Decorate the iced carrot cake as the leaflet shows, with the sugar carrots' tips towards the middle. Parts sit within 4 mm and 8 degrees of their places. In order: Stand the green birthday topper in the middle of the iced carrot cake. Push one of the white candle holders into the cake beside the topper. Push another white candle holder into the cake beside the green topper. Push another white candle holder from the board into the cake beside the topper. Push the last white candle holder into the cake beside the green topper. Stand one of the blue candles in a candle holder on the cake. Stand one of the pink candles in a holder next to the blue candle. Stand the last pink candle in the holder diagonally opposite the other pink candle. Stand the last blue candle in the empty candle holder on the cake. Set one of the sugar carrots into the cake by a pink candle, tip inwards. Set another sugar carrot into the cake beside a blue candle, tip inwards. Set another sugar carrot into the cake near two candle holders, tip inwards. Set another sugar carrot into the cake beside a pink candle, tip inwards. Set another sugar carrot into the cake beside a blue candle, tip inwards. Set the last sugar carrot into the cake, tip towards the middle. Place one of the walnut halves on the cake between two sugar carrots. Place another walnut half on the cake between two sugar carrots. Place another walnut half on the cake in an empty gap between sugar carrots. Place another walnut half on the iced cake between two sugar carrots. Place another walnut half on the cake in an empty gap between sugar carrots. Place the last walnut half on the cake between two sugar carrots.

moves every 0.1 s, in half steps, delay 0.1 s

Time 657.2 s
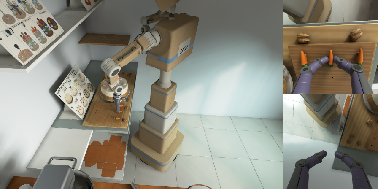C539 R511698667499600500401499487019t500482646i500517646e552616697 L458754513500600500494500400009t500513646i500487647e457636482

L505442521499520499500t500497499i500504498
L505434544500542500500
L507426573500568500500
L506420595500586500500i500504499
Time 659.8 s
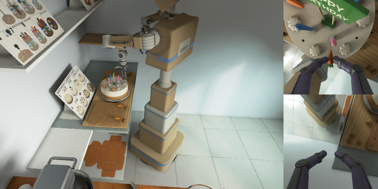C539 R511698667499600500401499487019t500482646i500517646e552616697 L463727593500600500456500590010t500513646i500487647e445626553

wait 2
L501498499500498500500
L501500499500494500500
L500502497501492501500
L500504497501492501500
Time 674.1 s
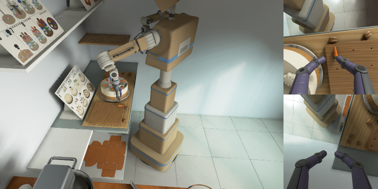C539 R511698667499600500401499487019t500482646i500517646e552616697 L460739534516599498490499401026t500522646i500479647e447633496

L503522494
hold
L503498500500498500500
hold
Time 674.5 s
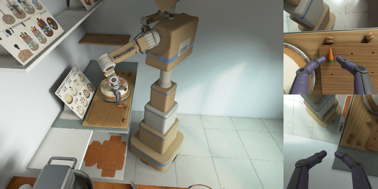C539 R511698667499600500401499487019t500482646i500517646e552616697 L460745531517599499493500400026t500522646i500479647e449635495

hold
L500516503t500498500i500501500
L499534504501500501500t500495498i500506498
L500540503t500496500i500503500
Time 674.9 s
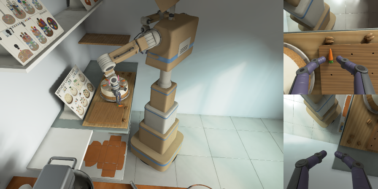C539 R511698667499600500401499487019t500482646i500517646e552616697 L460747531518598499494500400026t500522646i500479647e449636496

L501536501t500497499i500505499
L503520500t500501501i500499501
Lt500501500i500499500
L503498500
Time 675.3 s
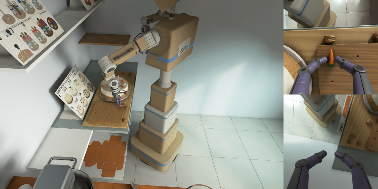C539 R511698667499600500401499487019t500482646i500517646e552616697 L459754531517598499494500400017t500518646i500484646e449641499

Lt500495500i500504500
Lt500496500
Lt500496500
Lt500495500i500504500
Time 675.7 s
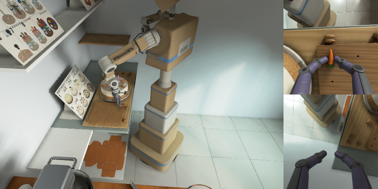C539 R511698667499600500401499487019t500482646i500517646e552616697 L459754531517599499494500400013t500515646i500486646e449641499

Lt500500501i500505500
Lt500499499i500502499
Lt500496498i500506497
hold
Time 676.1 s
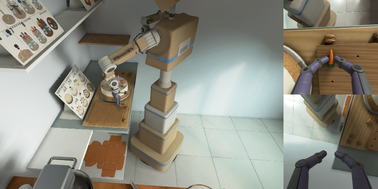C539 R511698667499600500401499487019t500482646i500517646e552616697 L459754531517599499494500400010t500514646i500487646e449641499

Lt500494498i500506498
hold
hold
L503476500t500496499i500505499
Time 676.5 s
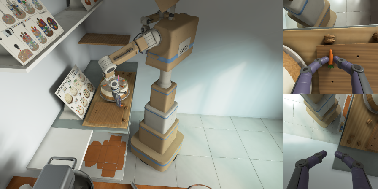C539 R511698667499600500401499487019t500482646i500517646e552616697 L459754531517599499494500400009t500513646i500487646e449641499

L504454504500502500500t500497499i500504499
L506436522500512500500
L512428545500524500500t500498499e478470523
L517418572499538499500i500504498
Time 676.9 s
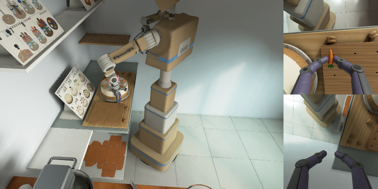C539 R511698667499600500401499487019t500482646i500517646e552616697 L460745534517599499489501401010t500513646i500487647e449637497

L521410591499548499500i500503499
L522406599497554500500
L525406598499556501500e469464614
L526406600499556499500e473440632
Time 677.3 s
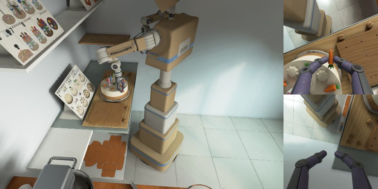C539 R511698667499600500401499487019t500482646i500517646e552616697 L464725554515599492452500412010t500514646i500487647e441629516

L522406604499558499500e484416645
L508422610497558500500e502414646
L493438618497560500500e519430642
L473464621499560499500e536456628
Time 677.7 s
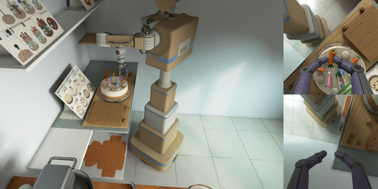C539 R511698667499600500401499487019t500482646i500517646e552616697 L466709577510598486421500439010t500514646i500487647e441613545

L458484623500556500500
L449496626500556500500
L450504619500556500500
L457526600503558500500
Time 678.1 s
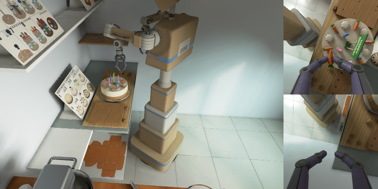C539 R511698667499600500401499487019t500482646i500517646e552616697 L457708599506598482404500471010t500514646i500487647e449610563

L462552574504556501500
L455566521503540503500
L449568476503524503500e510564498
L459558461e495558482
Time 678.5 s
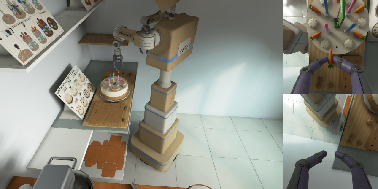C539 R512698668499600500401499487019t500482646i500517646e552616697 L448718611501598481400501504010t500514646i500487647e463618579

L478546471e504548490
L494524486e507528498
L501508493e504514501
L503500494500500503500e504506501
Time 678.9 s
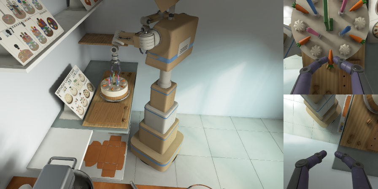C539 R511698667499600500401499487019t500482646i500517646e552616697 L444726607500598482400501506010t500514646i500487647e462627577

hold
hold
hold
hold
L503496494
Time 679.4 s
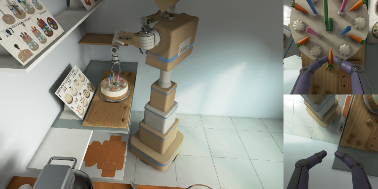C539 R511698667499600500401499487019t500482646i500517646e552616697 L444727607499598482400500506010t500514646i500487647e462627577

L503496491
hold
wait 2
L503498494500498500500
L504502493500494500500
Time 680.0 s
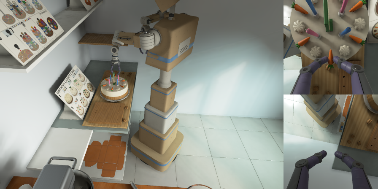C539 R511698667499600500401499487019t500482646i500517646e552616697 L444727607499598482400500506010t500514646i500487647e462627576

L504504490500494500500
L505506491500496500500
L504508493
L503508494
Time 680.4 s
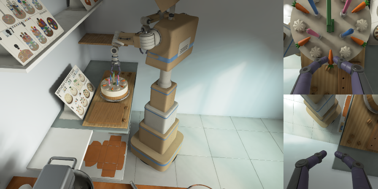C539 R511698667499600500401499487019t500482646i500517646e552616697 L444728606500598482400500503010t500514646i500487647e462628576

L503508497
L504508496
L503508494
L503508494
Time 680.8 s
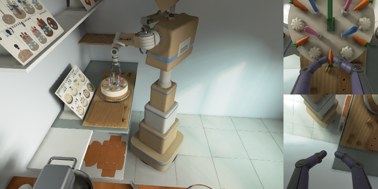C539 R511698667499600500401499487019t500482646i500517646e552616697 L444730606500598482400500502010t500514646i500487647e464630577

L501506496t500499500i500502499
Lt500499500i500501500
L504498496t500502500i500498500
Lt500504500i500495500
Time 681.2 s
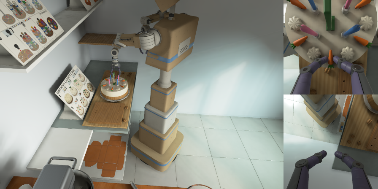C539 R511698667499600500401499487019t500482646i500517646e552616697 L444732606500598482400500502011t500514646i500487647e465632578

hold
L503496494t500503500
hold
hold
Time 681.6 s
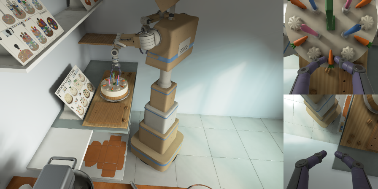C539 R511698667499600500401499487019t500482646i500517646e552616697 L444732606500598482400500502019t500518646i500482647e465632578

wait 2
L503480494
L503462497503500500500
L505448515508500500500
L505444535514500500500
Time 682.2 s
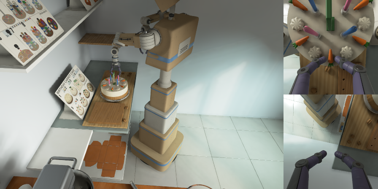C539 R511698667499600500401499487019t500482646i500517646e552616697 L444728607499599484400500502020t500518646i500482647e461627575

L505442549520500500500
L505446552521500498500
L505458541517498500500
L505472527511498500500
